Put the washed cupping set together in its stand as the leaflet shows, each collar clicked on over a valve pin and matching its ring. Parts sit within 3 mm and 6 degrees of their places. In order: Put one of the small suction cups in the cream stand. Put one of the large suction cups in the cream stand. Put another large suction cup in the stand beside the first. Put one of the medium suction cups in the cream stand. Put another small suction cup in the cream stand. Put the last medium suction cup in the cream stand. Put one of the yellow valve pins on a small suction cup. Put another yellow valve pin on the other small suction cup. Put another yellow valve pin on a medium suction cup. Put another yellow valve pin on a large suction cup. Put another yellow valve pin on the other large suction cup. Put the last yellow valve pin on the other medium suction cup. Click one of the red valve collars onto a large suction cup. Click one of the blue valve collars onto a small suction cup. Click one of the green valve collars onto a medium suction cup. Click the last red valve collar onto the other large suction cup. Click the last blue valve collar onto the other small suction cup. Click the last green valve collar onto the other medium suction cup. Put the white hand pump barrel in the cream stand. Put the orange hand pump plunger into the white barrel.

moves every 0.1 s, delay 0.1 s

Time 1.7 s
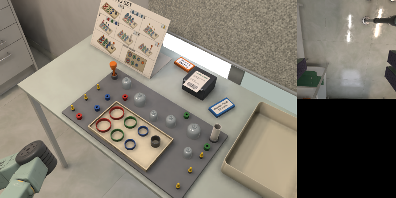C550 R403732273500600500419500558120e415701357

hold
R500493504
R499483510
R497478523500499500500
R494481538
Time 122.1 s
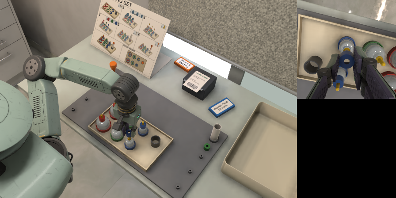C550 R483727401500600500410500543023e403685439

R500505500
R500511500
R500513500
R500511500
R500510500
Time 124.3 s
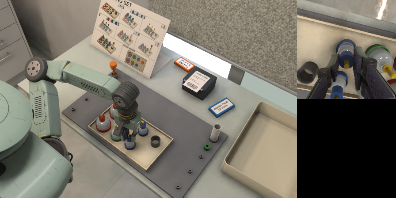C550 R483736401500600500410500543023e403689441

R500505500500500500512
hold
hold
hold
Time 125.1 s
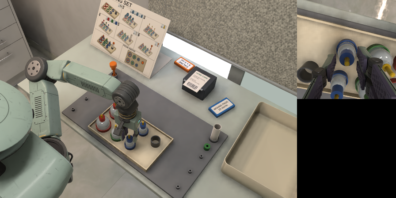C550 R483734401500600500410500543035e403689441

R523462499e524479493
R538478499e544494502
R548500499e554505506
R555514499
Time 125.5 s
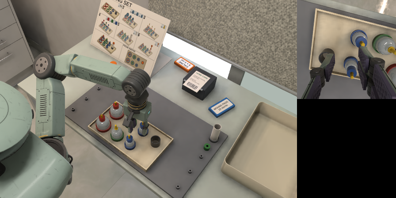C550 R494722401500600500410500543039e413683439

R555517498
R555518498e555516501
R556518498e555520499
R556519499e551516494
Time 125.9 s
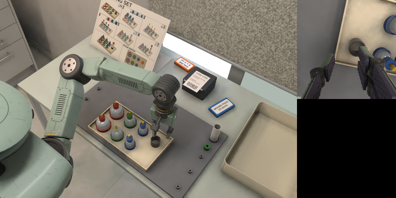C550 R517729400499600499410499543039e435686440

R554518499
R555518498
R556518498
R555518498
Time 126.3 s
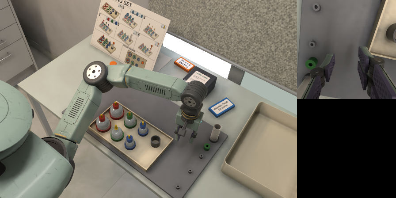C550 R539736400499600499410499543039e456691436

R551517499
R540517499
R526515500
R513509500
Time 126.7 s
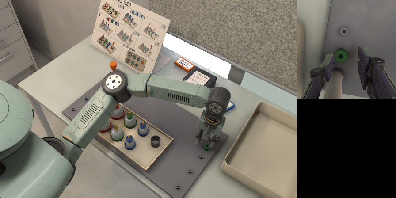C550 R558742400499600499410499543039e473696428

hold
hold
hold
R500508500
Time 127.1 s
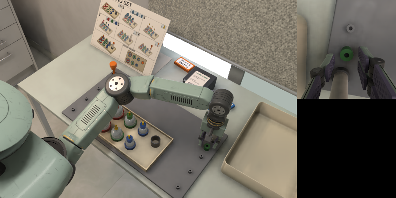C550 R560744400500600500410500543039e475697427

R500514500
R500517500
R500512500500500500474
R500507500
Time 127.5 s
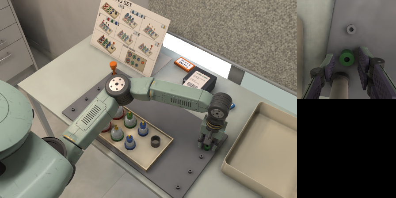C550 R560749400500600500410500543039e475699428

R500504500
hold
hold
hold
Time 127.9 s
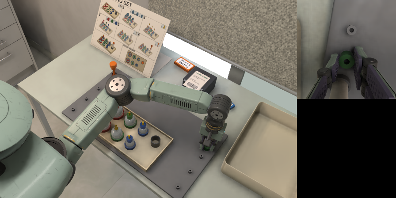C550 R560750400500600500410500543024e475700428

hold
hold
R499487501
R496474501
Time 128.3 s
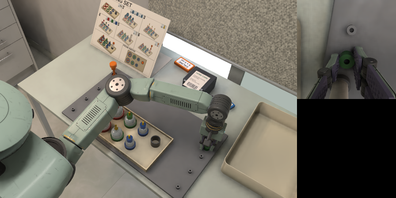C550 R560750400500600500410500543023e475700428

R486461502
R475458503
R462465506
R453474507
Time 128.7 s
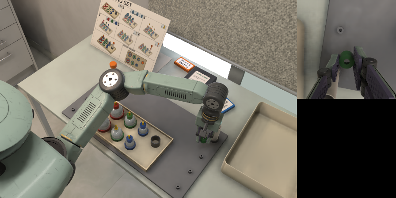C550 R553735401501600500410500543023e470693429

R447485508
R445491508
R443493508
R444494508
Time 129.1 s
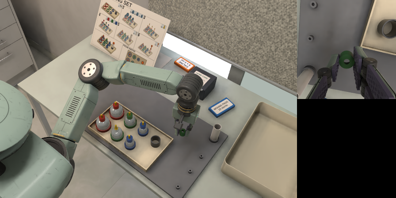C550 R531728404501600500410501543023e452689437

R443494508
R444494508
R443494509
R444494509
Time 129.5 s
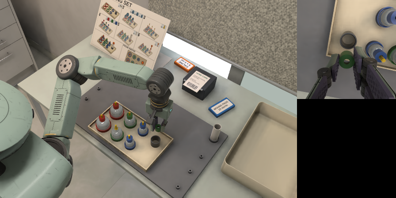C550 R508726407501600500410501543023e431689442

R443494508e446507502
R443494508e446508499
R445497508e443503492
R447500508e441501487
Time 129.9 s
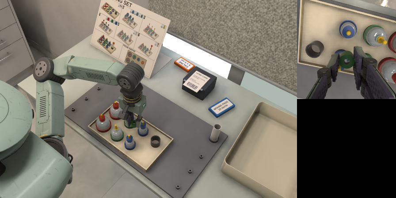C550 R485723410501600500410501543023e409692443

R459505506e453503488
R472509504e467504490
R487508502500500501500e483500493
hold
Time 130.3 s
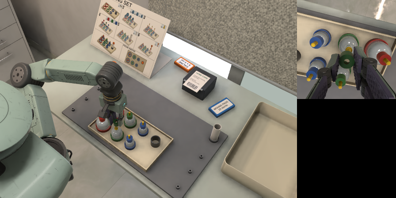C550 R469726412500600500410500543023e389693439

hold
hold
R500506500
R500511500
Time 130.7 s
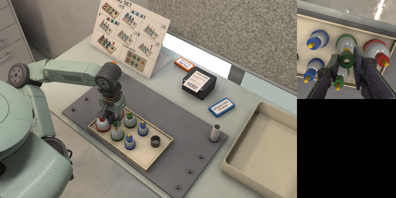C550 R469726412500600500410500543023e387693438

R500512500
R500511500
R500510500
R500511500
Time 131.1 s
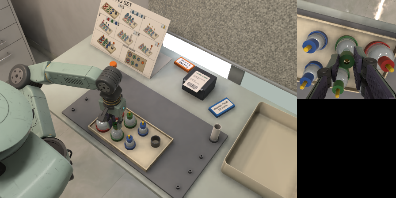C550 R469731412500600500410500543023e387695438

R500512500
R500512500
R500511500
R500509500
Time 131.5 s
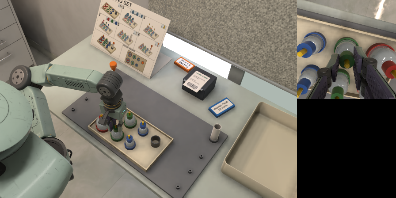C550 R469736412500600500410500543023e386698439

R500510500
R500512501
R500512500
hold
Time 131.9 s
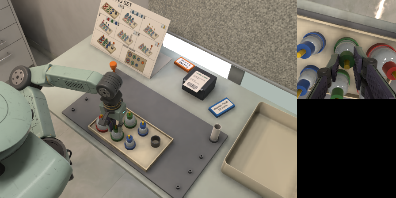C550 R469736412500600501410500543023e386698439

hold
hold
R500505500
R500501500
R500498500
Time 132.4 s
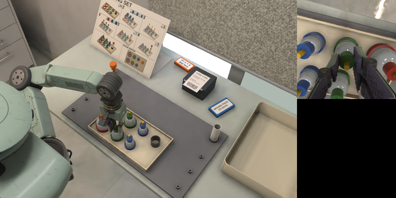C550 R469736412500600501410500543023e386699439

R500496500
R500496500
hold
hold
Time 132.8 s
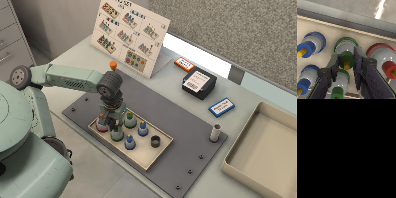C550 R469735412500600500410500543023e386698439

R500502500
R500504500500500500512
R500504500
hold
hold
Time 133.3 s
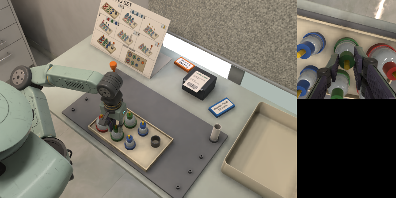C550 R469737412500600500410500543027e386699439

hold
hold
R500498500
R501488500e501491497
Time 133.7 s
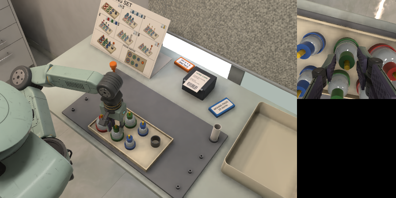C550 R469737412500600500410500543035e386699439

R503476500500500500510
R512466500
R523463500
R538475499
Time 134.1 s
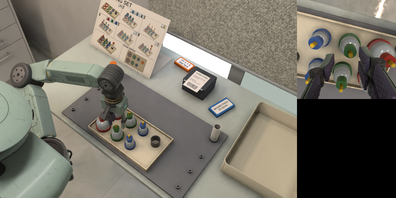C550 R472726412500600500410500543044e389693439

R548490499
R554499499e550482502
R554502499
R556502498
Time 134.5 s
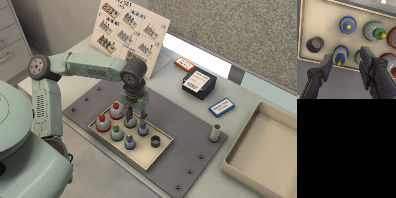C550 R492721412499600500410499543045e407685440

R556503499e554502502
R555503499e556511502
R555504499
R556504499
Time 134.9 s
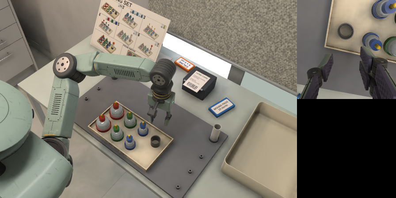C550 R514722411499600500410499543045e430684440

R556503499
R555503499
R555503499
R555503499
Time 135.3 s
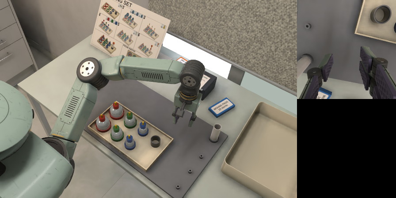C550 R537723411499600500410499543045e451685435

R555503499
R553504499
R550504499
R539506500
